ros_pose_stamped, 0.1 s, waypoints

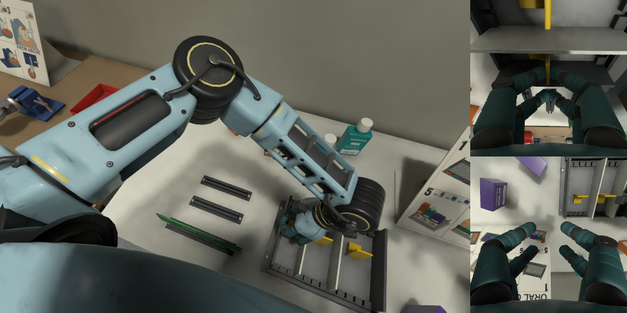R 340 -334 1155, 0 0 -100, 0 100 0, 30, tips 19 -23 131, 19 23 131, -19 23 131, -19 -23 131. L 311 -42 933, 1 31 -95, -100 0 -1, 0, tips 18 6 129, 19 -8 129, -19 -5 129, -19 5 129. Base. Head 22 57. Camera 115 25 1483, 51 20 -84, 37 -93 0
right_pose: {position: {x: 0.3400, y: -0.3339, z: 1.1554}, orientation: {x: 0.000, y: 1.000, z: 0.001, w: 0.001}}
right_gripper: {position: 0.0302}
right_thumb: {thumb_x: 0.0186, thumb_y: -0.0233, thumb_z: 0.1312}
right_index: {index_x: 0.0186, index_y: 0.0231, index_z: 0.1313}
right_middle: {middle_x: -0.0186, middle_y: 0.0231, middle_z: 0.1313}
right_ring: {ring_x: -0.0186, ring_y: -0.0234, ring_z: 0.1314}
left_pose: {position: {x: 0.3106, y: -0.0423, z: 0.9327}, orientation: {x: -0.700, y: 0.696, z: 0.109, w: 0.115}}
left_gripper: {position: 0.0000}
left_thumb: {thumb_x: 0.0183, thumb_y: 0.0057, thumb_z: 0.1290}
left_index: {index_x: 0.0186, index_y: -0.0076, index_z: 0.1292}
left_middle: {middle_x: -0.0186, middle_y: -0.0046, middle_z: 0.1294}
left_ring: {ring_x: -0.0186, ring_y: 0.0047, ring_z: 0.1294}
base: {forward: 0.0000, left: 0.0000, turn_left: 0.000}
head: {pan: 0.378, tilt: 0.994}

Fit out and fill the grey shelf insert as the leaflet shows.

right_pose: {position: {x: 0.3421, y: -0.3350, z: 1.1551}, orientation: {x: 0.000, y: 1.000, z: 0.000, w: 0.000}}
right_gripper: {position: 0.0301}
right_thumb: {thumb_x: 0.0186, thumb_y: -0.0233, thumb_z: 0.1308}
right_index: {index_x: 0.0186, index_y: 0.0230, index_z: 0.1314}
right_middle: {middle_x: -0.0186, middle_y: 0.0230, middle_z: 0.1314}
right_ring: {ring_x: -0.0186, ring_y: -0.0233, ring_z: 0.1314}
left_pose: {position: {x: 0.3120, y: -0.0422, z: 0.9357}, orientation: {x: -0.699, y: 0.695, z: 0.115, w: 0.119}}
left_gripper: {position: 0.0008}
left_thumb: {thumb_x: 0.0189, thumb_y: -0.0210, thumb_z: 0.1116}
left_index: {index_x: 0.0186, index_y: 0.0304, index_z: 0.0985}
left_middle: {middle_x: -0.0186, middle_y: 0.0319, middle_z: 0.0988}
left_ring: {ring_x: -0.0186, ring_y: -0.0317, ring_z: 0.0987}
base: {forward: -0.0004, left: 0.0006, turn_left: -0.001}
